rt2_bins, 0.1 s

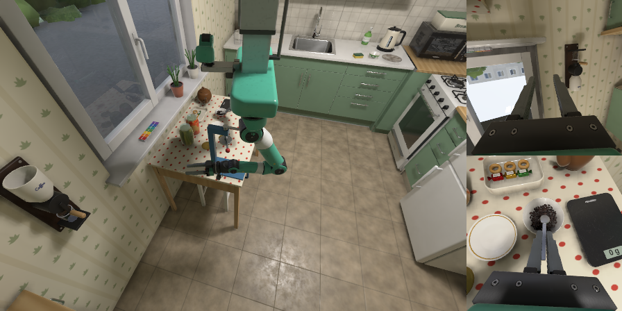R 190 -580 88, 54 -31 -78, -51 -86 -2, 8. L 318 228 285, 99 8 -10, -8 100 0, 38. Base. Camera 24 900 1174, 5 -66 -75, -100 -7 0

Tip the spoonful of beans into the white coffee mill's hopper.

0 127 128 128 140 130 121 255 128 128 128 128 128 128 135 128 128 128
